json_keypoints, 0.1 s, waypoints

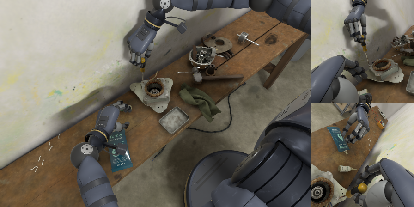R 595 90 199, 13 0 -99, -7 100 -1, 16, tips 15 32 124, 24 62 125, 7 62 125, -10 42 60, -21 41 54. L 484 263 127, 8 -56 -82, -66 59 -47, 31, tips 15 -24 124, 24 -69 125, 6 -70 125, -10 -40 66, -21 -39 60. Base. Camera 137 405 783, 41 -33 -85, -66 -75 -3
{"right": {"points": [579.5, 90.1, 317.7, 596.3, 72.6, 198.8, 593.8, 108.0, 198.6], "thumb": [15.2, 31.6, 124.3], "index": [23.7, 62.5, 125.3], "middle": [6.7, 61.8, 125.2], "ring": [-9.8, 41.6, 60.0], "little": [-21.3, 40.6, 54.5]}, "left": {"points": [473.7, 331.1, 225.2, 467.0, 278.3, 114.7, 500.7, 248.4, 138.6], "thumb": [14.8, -23.7, 124.3], "index": [23.5, -69.4, 125.3], "middle": [6.3, -69.9, 125.4], "ring": [-9.7, -40.3, 65.9], "little": [-21.5, -38.7, 60.0]}, "base": [0.0, 0.0, 0.000]}

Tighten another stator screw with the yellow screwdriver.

{"right": {"points": [578.6, 90.3, 316.6, 594.5, 80.6, 197.6, 593.2, 101.1, 197.5], "thumb": [15.1, 35.7, 123.2], "index": [23.5, 60.6, 124.7], "middle": [6.5, 58.9, 124.1], "ring": [-9.9, 41.8, 59.7], "little": [-20.9, 40.5, 54.5]}, "left": {"points": [473.8, 331.1, 225.2, 466.9, 278.2, 114.7, 500.7, 248.3, 138.8], "index": [23.2, -69.0, 125.3], "middle": [6.3, -69.5, 125.3], "ring": [-9.8, -40.3, 64.2], "little": [-21.3, -38.7, 60.0]}, "base": [0.0, 0.1, 0.001]}
